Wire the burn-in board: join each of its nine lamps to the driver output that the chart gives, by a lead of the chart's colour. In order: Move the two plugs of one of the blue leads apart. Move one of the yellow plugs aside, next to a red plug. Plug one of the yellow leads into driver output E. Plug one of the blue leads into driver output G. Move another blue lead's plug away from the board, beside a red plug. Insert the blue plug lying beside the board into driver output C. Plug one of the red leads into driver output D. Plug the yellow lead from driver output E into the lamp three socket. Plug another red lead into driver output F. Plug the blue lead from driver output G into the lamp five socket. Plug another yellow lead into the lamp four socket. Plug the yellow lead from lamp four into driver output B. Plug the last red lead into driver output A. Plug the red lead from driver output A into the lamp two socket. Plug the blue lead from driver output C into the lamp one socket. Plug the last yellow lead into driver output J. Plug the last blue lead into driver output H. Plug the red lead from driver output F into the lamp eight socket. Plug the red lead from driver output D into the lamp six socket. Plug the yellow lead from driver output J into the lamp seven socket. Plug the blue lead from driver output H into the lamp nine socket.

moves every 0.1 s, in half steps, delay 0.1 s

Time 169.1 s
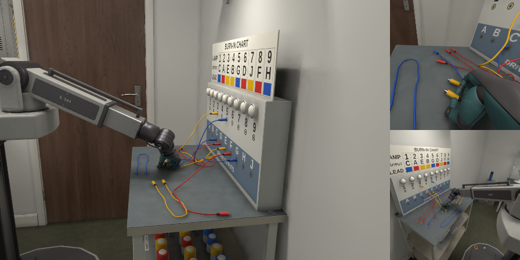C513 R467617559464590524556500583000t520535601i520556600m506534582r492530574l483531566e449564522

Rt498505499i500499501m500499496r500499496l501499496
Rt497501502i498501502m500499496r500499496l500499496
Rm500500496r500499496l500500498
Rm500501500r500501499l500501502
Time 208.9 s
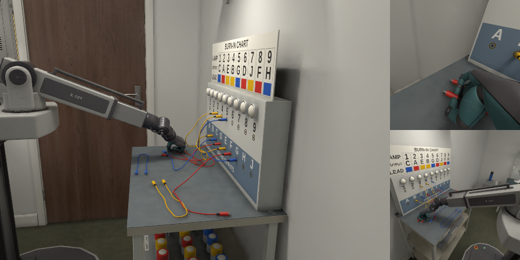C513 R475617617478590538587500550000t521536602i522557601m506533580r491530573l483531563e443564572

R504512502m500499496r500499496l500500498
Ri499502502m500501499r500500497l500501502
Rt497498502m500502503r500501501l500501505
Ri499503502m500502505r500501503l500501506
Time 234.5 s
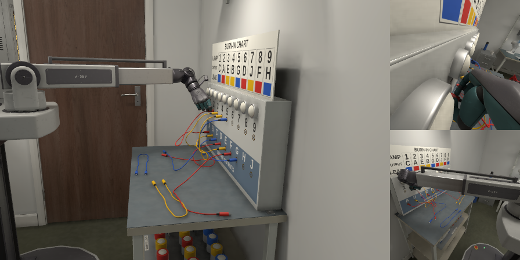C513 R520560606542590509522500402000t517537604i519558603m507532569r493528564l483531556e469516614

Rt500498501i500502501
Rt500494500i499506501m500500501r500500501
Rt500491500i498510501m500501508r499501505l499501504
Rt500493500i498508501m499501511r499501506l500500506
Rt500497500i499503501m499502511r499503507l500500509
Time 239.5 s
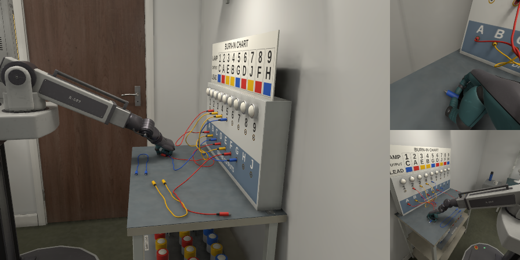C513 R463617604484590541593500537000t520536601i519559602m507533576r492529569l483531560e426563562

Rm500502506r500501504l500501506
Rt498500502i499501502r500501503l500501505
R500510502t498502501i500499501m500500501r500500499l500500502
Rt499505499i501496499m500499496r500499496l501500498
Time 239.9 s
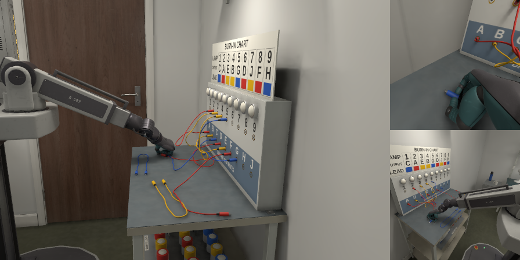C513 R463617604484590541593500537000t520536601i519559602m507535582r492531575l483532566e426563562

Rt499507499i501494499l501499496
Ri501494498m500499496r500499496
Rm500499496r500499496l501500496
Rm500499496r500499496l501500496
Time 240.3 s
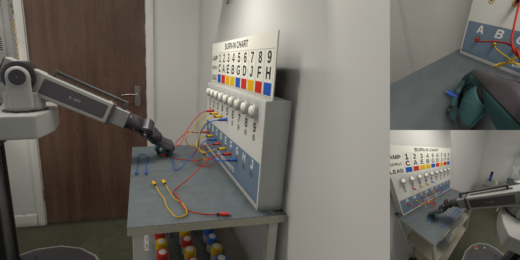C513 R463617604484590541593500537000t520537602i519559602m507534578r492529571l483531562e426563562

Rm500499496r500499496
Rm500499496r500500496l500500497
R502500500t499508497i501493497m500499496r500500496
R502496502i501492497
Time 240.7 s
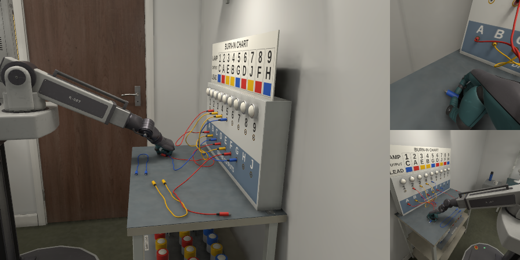C513 R463617604484590541593500537000t520538602i519559602m507532573r492529566l483531558e426563562

R500490502t499510496i501491496m500500498r500500497
R500478502
R500472500t501507497i501495498
Rt501505497i500497499m500500499
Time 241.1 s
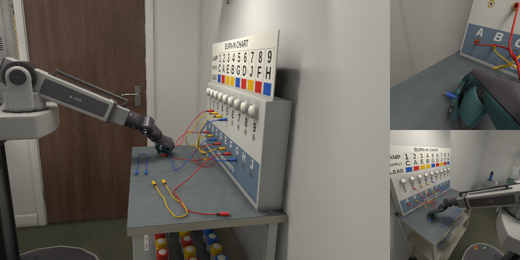C513 R463614605484590541593500537000t517538604i519558603m507532570r492528564l483531556e425560562

hold
hold
R504476500500502500500t501506496i501495497m500500501l501500501
R508452502502506500500t502508495i502493496
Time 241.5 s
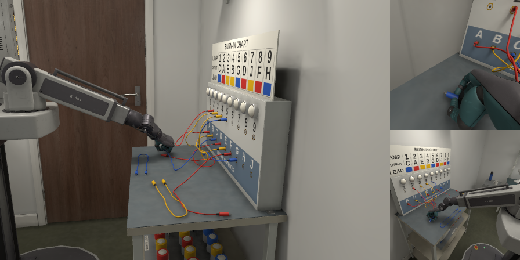C513 R462612605484590541593500537000t518538604i519559604m507532570r492528564l483531556e425559562

R516432505504520502500t502509495
R528426511504536502500i501492496
R539430515506550502500t501511494i501491495m500500499
R545438521508558502500t501512492i501490494
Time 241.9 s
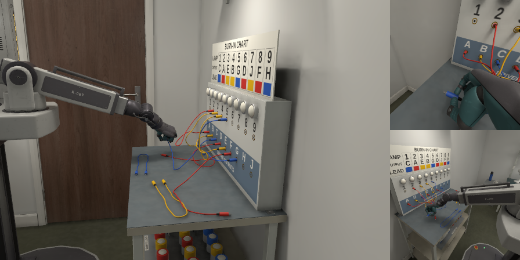C513 R467598607491589545598500519000t518538604i519558603m507532571r492528564l483531557e424548565

R549444522508562500500t502514491i503488493
R549446522508562498500t502516489i503487492
R549448522506564496500t502518488i503486491
R549448522506564496500t503520486i504485490
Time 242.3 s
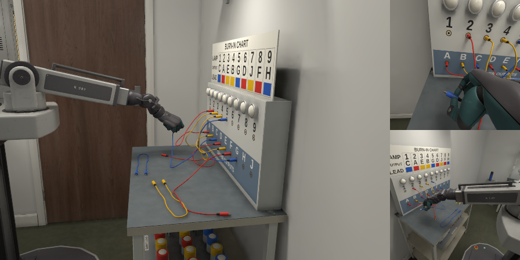C513 R477586611512586549597501475000t518538604i519557603m507532570r492528564l483531557e423539576

R549450522504564496500
R551450522504564496500t503519485
R551450524504566496500
R551450524504566496500
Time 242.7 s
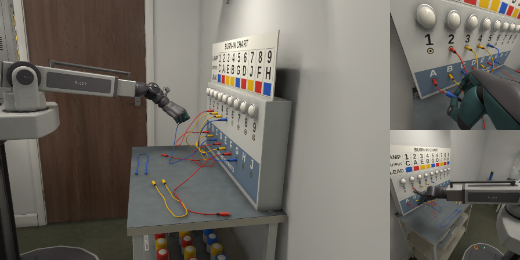C513 R488575616535584541575501434000t518538604i519557603m507532570r492528564l483531557e427532593

R553452524504564494500
R555454522504562492500
R561460522502554494500
R565466522502544496500
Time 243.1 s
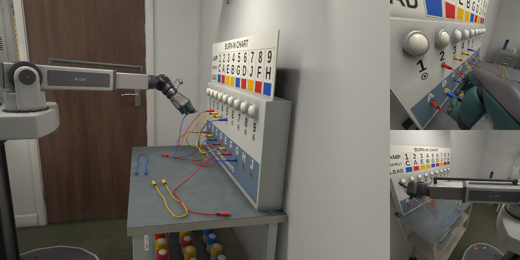C513 R500564620554581523539500408000t519538604i519557603m507532570r492528564l483531557e438524614

R561480518500528498500
R548490510500514498500
R528498503
Rt502516487i502489493l501500500
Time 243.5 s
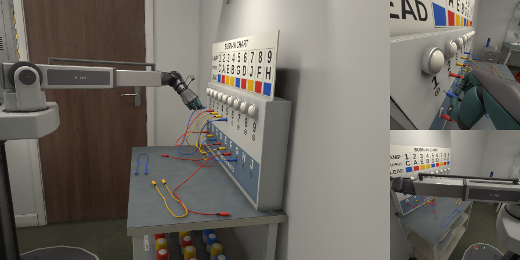C513 R511560623559580513522500402000t519539604i519557603m507532570r492528564l483531557e453521626

R502500498t501511491i501493496r500500498l500500499
Rt501510492i500495497
Ri500494497l500500501
hold
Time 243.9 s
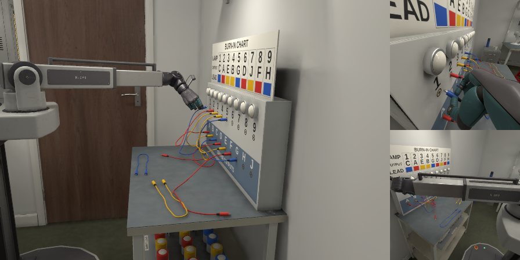C513 R511560623559580513522500402000t519539604i519558603m507532570r492528563l483531555e454521626

hold
R502500500
R504500500498500508500
R506502500497498516500
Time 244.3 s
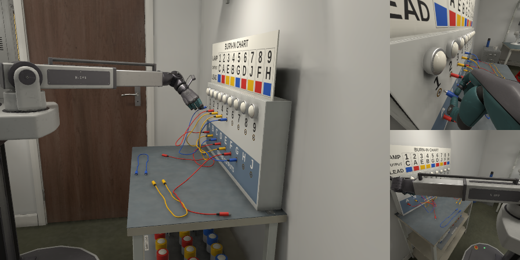C513 R511560623559580513522500402000t519539604i519558603m507532570r492528563l483531556e454521626

R506502500495498520500
R506502502495498520500
R506500502495496520500
R506500500495496518500
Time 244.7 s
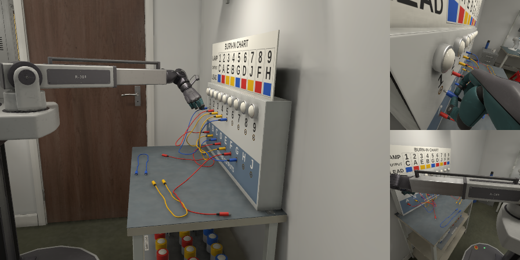C513 R512561624547588511523500403000t519539604i519558603m507532570r492528563l483531556e459518628

R504500500496498512500
hold
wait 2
R502500498502500500500
R504498498
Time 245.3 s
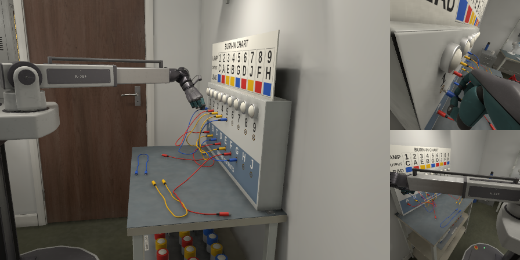C513 R512561624540591510525499403000t519539604i519558603m507532570r492528563l483531556e463516629

R506498498
R506500500
R506500500
R508500500
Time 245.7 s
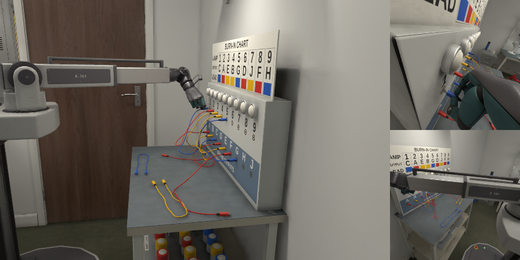C513 R513561624540591510525500403000t519539604i519558603m507532570r492528563l483531556e464516629

R508498498t502511492
R506498500
Rt502513491i501491496l501500501
Rt502514489i502489494
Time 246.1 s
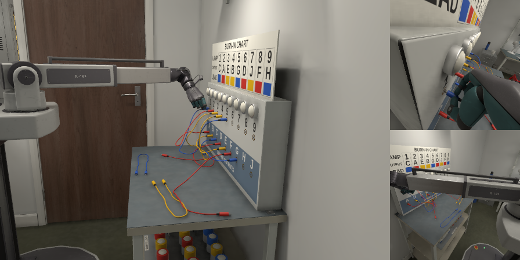C513 R514561624540591510525500403000t519539604i519558604m507532570r492528563l483531556e464516629

R504500498t503516487i503487493
Rt503518485i503486491
Rt503520484i503484490
Rt503521482i504483488
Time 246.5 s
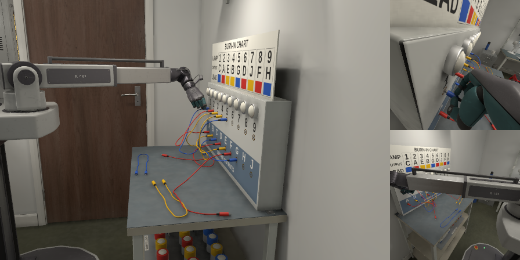C513 R514561624540591510525500403000t519539604i519558604m507532570r492528563l483531556e465516629

R506498500t503522482i504482488
R510498502i504482487
R512498502t504522481
R512498500
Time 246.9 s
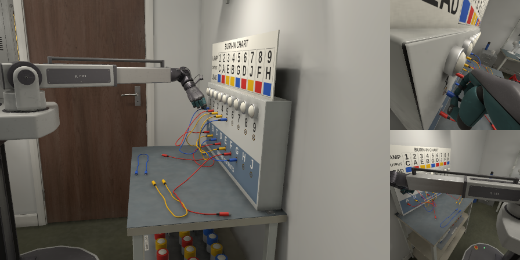C513 R514561624540591510525500403000t518539604i519558604m507532570r492528563l483531556e465516629

R514500500
R516502501
R516502501
R516502501
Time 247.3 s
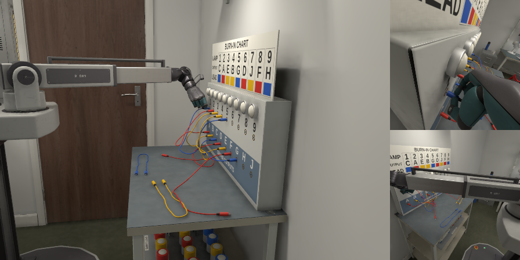C513 R515560625540591510525500403000t518539604i519558604m507532570r492528563l483531556e466516629

R514502502
hold
hold
R506502500t504518487i503486492
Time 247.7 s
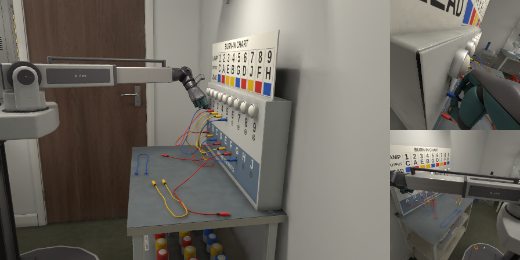C513 R516560625540591510525500403000t518539604i519558604m507532570r492528563l483531556e467516630

R502502498t501507496i501495498r499500500
Rt500499500i500501500r500500499l501500500
Rr500500499l500500499
Rt500499500r500500499l500501500
Rt500498500i500501500l500500501
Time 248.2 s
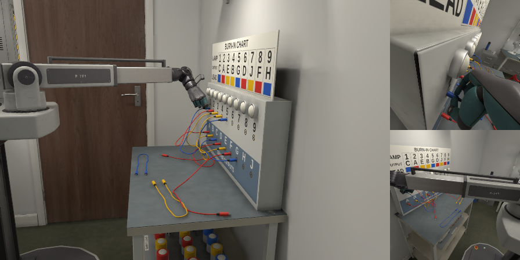C513 R516560625540591510525500403000t518538604i519559604m507532570r493528563l483531556e466516629

Rt500496501i499503501l500500501
Rt500492500i499507501m500500504r500500503l500499504
Rt500492501i499509501m500501506r500500506l501499507
Ri499506501m500502512r499502511l500500506
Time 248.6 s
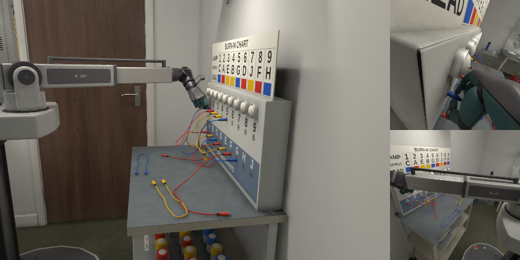C513 R516561625540591510525500403001t518532604i518564605m507532572r492528565l482531558e467516630

R498498496t500498500i500501501m499504510l500501509
R486486492502498500500i500498500m499503509
R468474489504492500500t499500499m500501505r500502504l500502507
R443480480506482500500m500501504r500501503l500501502
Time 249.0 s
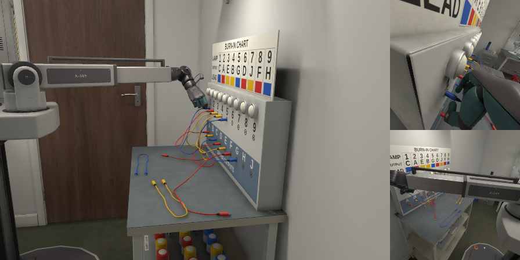C513 R514559624540591512526501403008t518529605i518567605m506535584r492530575l482531567e465515629

R423494470508472500500l500501502
R407516461512464500500l500501502
R402532453514458502500
R412544439512452504500
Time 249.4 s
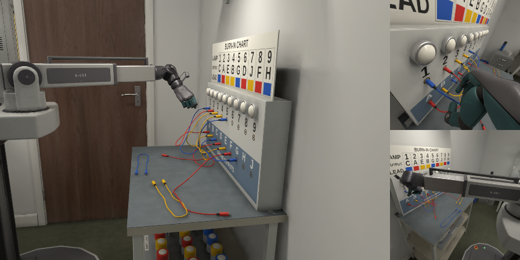C513 R497559618536589526547507412008t517529604i518567605m506536586r492531578l482532570e447513615

R427550424510446508500l500500501
R453552407508444510500
R477550395506444510500
R492548388502446510500
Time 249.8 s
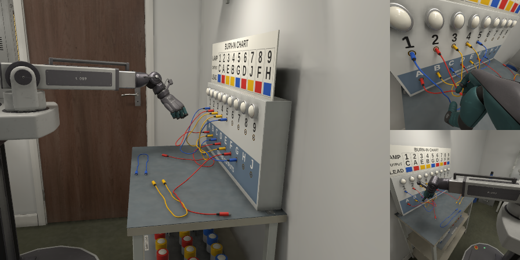C513 R482570602518588544576516437008t517529604i518567605m506536586r492531578l482532570e429520586

R500546386498450508500
R504544388498452506500
R500544388496454504500
R496540386496458500500
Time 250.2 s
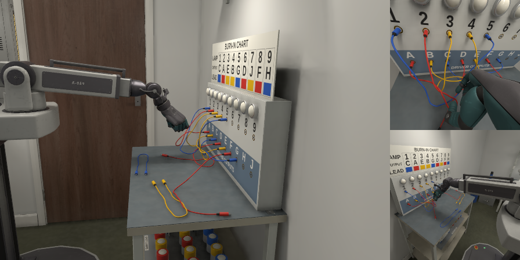C513 R481580579496588546593520469008t517529604i518567605m506536586r492531578l482532571e432527558

R492540386496460498500
R488538388498462496500
R486538388498464494500
R480538389498466494500
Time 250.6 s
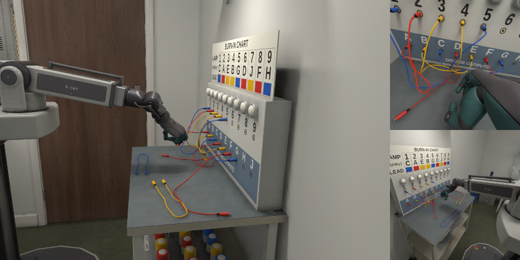C513 R479588555486589543598518496008t517529604i518567605m506536586r492531578l482532571e434534533

R476538389500468492500
R472538391502470490500
R468536391502470490500
R464538393502472490500
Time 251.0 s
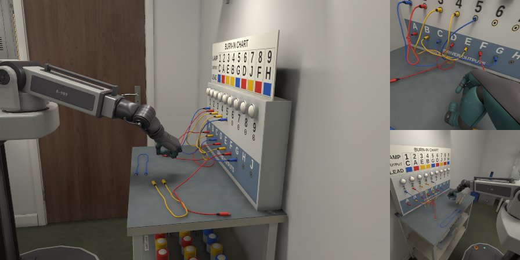C513 R473596531483590540598510519008t517529604i518567605m506536586r492531578l482532571e432541510

R465542397504476490500
R467548413506480492500
R474554431504482494500
R483552455502488496500
